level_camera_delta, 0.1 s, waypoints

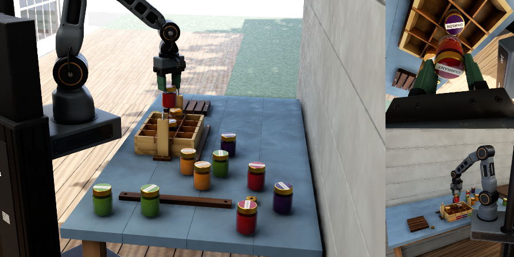R -79 483 1754, 0 100 0, -80 0 -60, 47. Base. Camera 1492, 0 34 94, 100 -1 0

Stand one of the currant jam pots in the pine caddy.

R511529527500501500493 B500500500
